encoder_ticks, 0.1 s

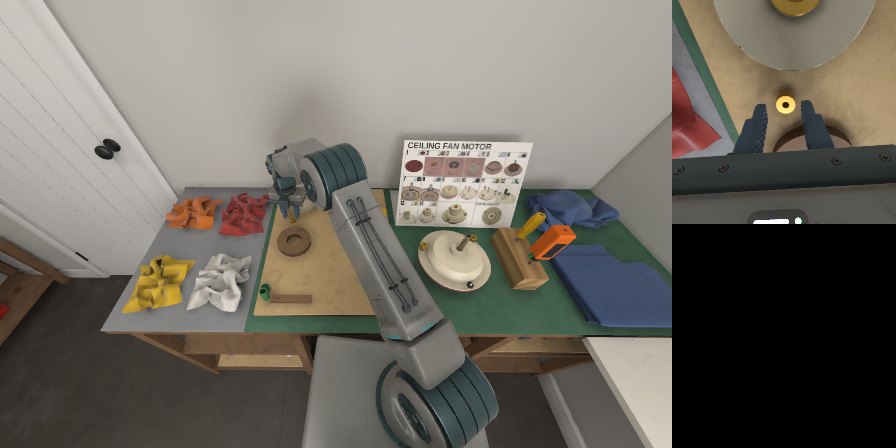R joints -36 56 1 69 -1 55 39, 579 383 49, 0 0 -100, -4 -100 0, 34. Torso joints 530. Base. Camera 0 158 717, 64 7 -77, 10 -99 0
1641,2685,2060,2832,2036,2675,2492,34,530,0,0,2048

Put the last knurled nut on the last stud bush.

1643,2691,2060,2834,2036,2668,2490,29,530,0,0,2048
